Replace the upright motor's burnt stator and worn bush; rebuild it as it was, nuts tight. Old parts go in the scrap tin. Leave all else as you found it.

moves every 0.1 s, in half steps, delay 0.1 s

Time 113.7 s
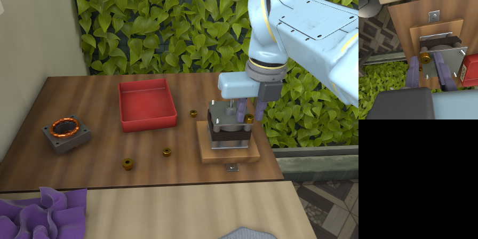C539 R538594363500600500401500487025e557536284

R494500499
hold
hold
hold
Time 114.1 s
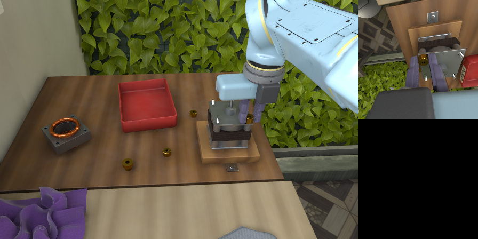C539 R537594363500600500401500487016e556537284

hold
R496500501
R493500500500496500500
R493500500500478500500
R493500500498454501500
R492500503498420501500
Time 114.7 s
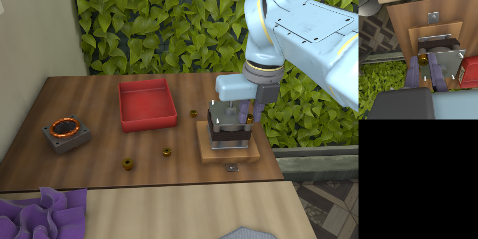C539 R537594363501600500402501481016e557536285

R492500503498394501500
R491500502500384503500
R490500500498380501500
R490500497498378501500
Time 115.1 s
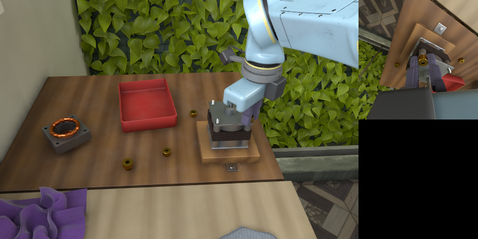C539 R537594364501600500437501422015e565524290

R490500497498380501500
R490500497497380500500
R489500496497380500500
R491500494497380500500
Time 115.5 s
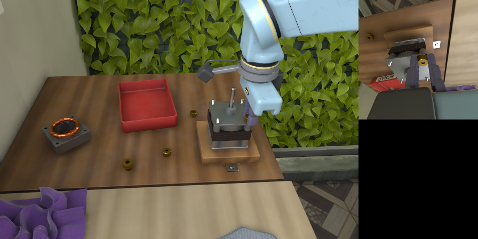C539 R535594365501600501522501402015e575513300

R491500492497380500500
R494500489498380501500
R496500488498380501500e528480531
R498500487497382500500
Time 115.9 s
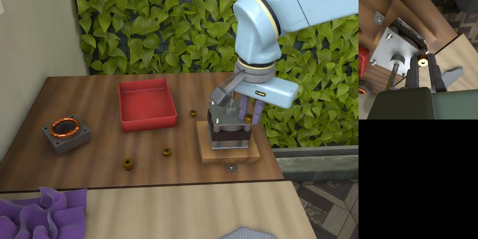C539 R534594364500600500590500455015e582506310

R500500487499380498500
R503500488499380498500
R506500488499380498500
R507498490499384498500
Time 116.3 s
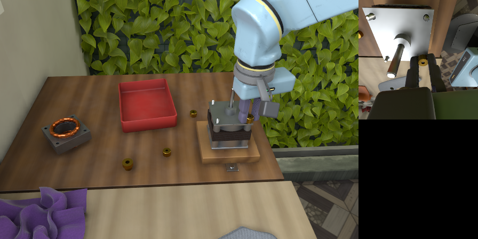C539 R533594363500600500591500541015e588503316

R510498490499384498500
R511498492498386501500
R511500494499388498500
R512500496499388498500
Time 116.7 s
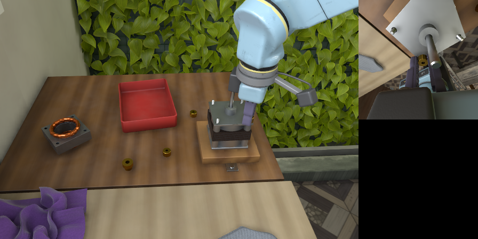C539 R534594361500600500528500596015e593501321

R512500499499390498500
R511500502500392500500
R510500503500392500500
R509498506500392500500
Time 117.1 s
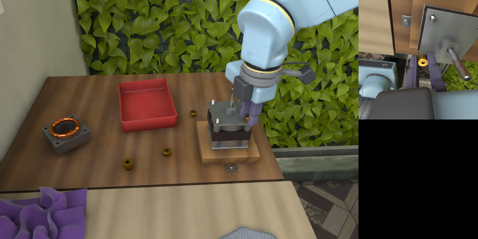C539 R536594361500600500449500586015e596500326

R508498507500392500500
R506498508499392498500
R503498508499392498500
R503500508500396500500e507502512
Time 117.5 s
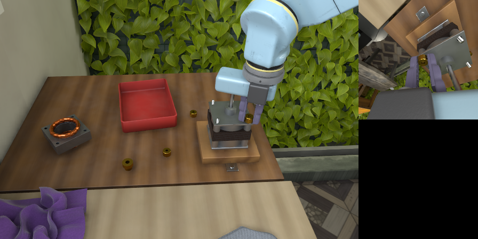C539 R537594362500600500403500523015e599500330

R500500507498414501500e504502509
R501500504500440500500
R500500503500468500500
R501500502500490500500
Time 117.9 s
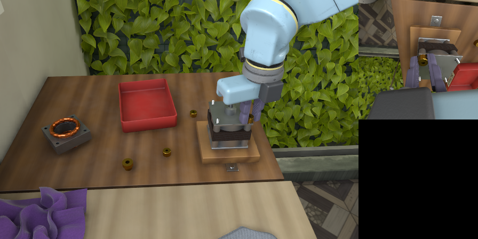C539 R537594363500600500408500461015e600500332

hold
hold
R501500502500500500510
R503500500500504500500
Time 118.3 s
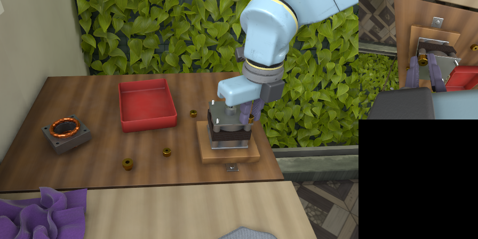C539 R537594363500600500410500457015e600500333

R506500501500528500500
R506498495500558500500
R504500492500582500500
R502500489500594500500
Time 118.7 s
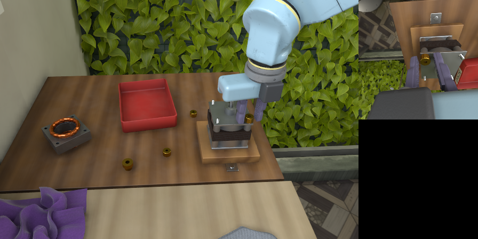C539 R538593363500600500401500485025e600500332

R498500491500600500500
R496500491500602500500
R496500491500604500500
R493500490502604499500
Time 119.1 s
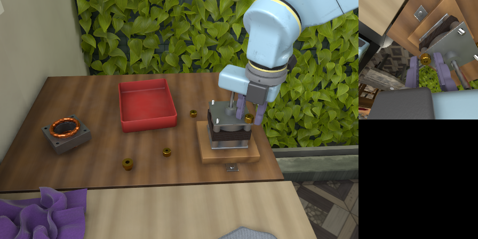C539 R538594361500600500418500557025e599499328

R491500494502606499500
R489502496500608500500
R490500497500608500500
R487500500500608500500
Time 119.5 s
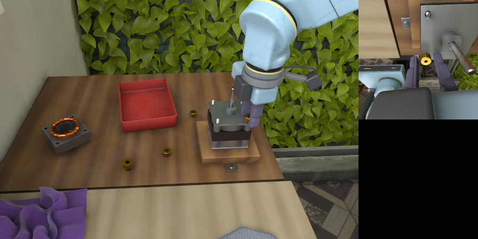C539 R536594360500600500484500599025e596500324

R487500502500610500500
R488500504500612500500e474510475
R490500507500612500500
R492500509500614500500
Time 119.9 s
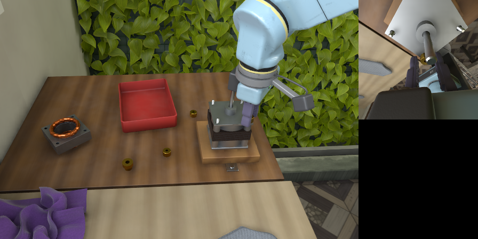C539 R533594360500600500562500578025e591502319

R494500512499616498500
R496500511499618498500
R498502511500618500500
R501500512500616500500
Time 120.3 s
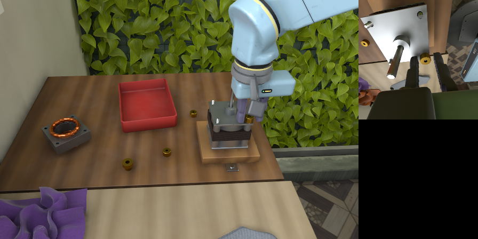C539 R532594363500600500600500502025e586504314

R504500512500618500500e469520466
R508500511502618499500e466524461
R509500508502618499500e466526461
R510500507500618500500e467528462
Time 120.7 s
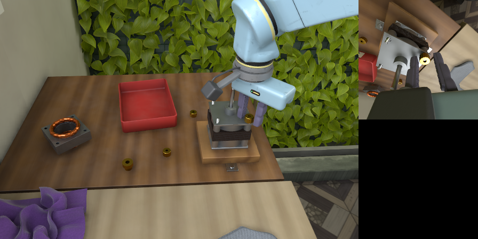C539 R533594365501600500565500424025e579509307

R512502503500616500500e466532461
R513500500500616500500e462538456
R512500499500618500500
R512502496500618500500
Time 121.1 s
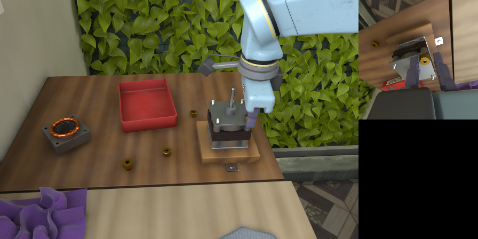C539 R536593366501600500482500402025e572516298

R511502494500616500500
R507500492500600500500
R501500492500578500474
R498500494500546500500
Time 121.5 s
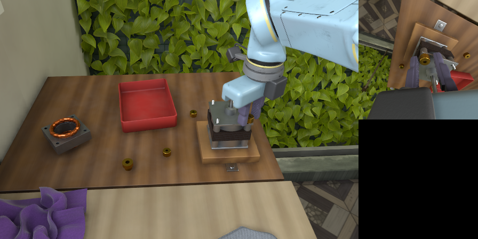C539 R538594364500600499417500444025e563527289

R496500495502518499500
R496500498
R492500496500496500500
R489500496500474500500
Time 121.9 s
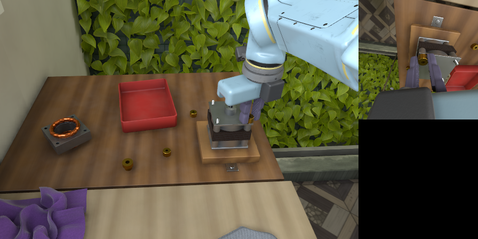C539 R537594364501600500410501457015e560531286

R489500496500446500500
R489500496498416501500
R489500496497392502500
R490500493496382501500
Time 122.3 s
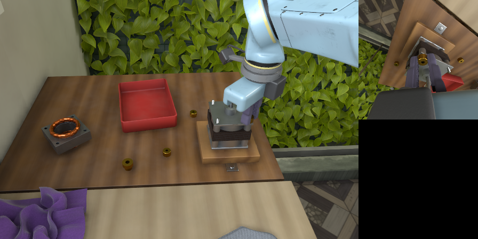C539 R537594364501600501438501422015e564525289

R491500492497378500500
R493500490497378500500
R493502490496380501500
R491502492496378498500
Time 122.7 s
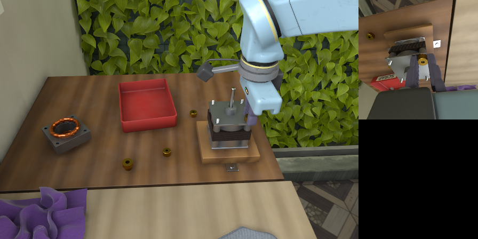C539 R535594365500600501521501402015e574514298

R491500492496380498500
R493500490497380500500
R494500489498378501500
R496500488498380501500
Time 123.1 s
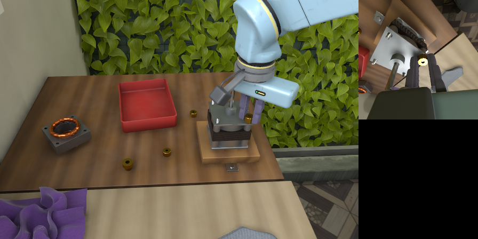C539 R534593364500600500589500454015e582507308

R499500488499378498500
R502500489499380498500
R503500488498380501500
R504500489498380501500
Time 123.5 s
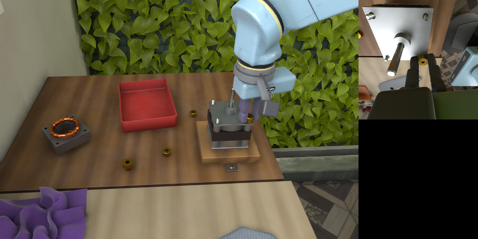C539 R533593362500600500591500540015e587503316

R506500491500382500500
R507500492500384500500
R508500494500386500500
R509500496500386500500
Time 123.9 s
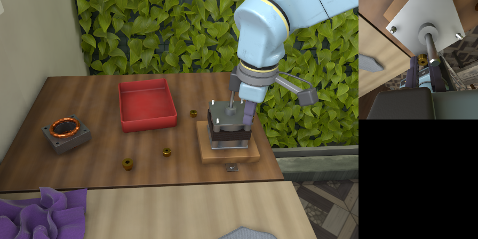C539 R534593361500600500529500596015e592501321

R509500498500388500500
R510500500500390500500
R508500501500392500500
R507500502499392498500e510498513
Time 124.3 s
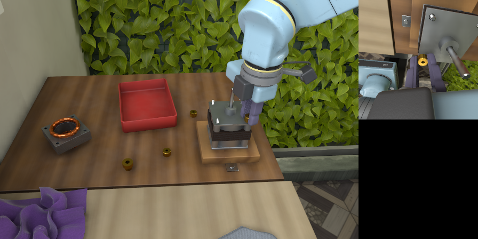C539 R536593361500600500450500587015e596500326

R506500505499390498500
R506500505500390500500
R504500505498390501500
R502500506498392501500
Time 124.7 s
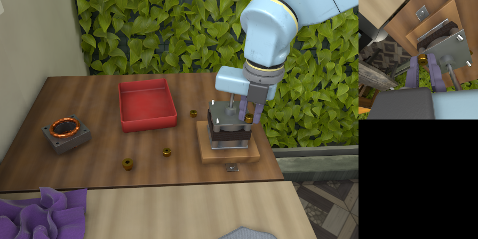C539 R537593362500600500403500523015e598500329

R499500506500404500500
R499500506500420500500
R500500503500450500500
hold
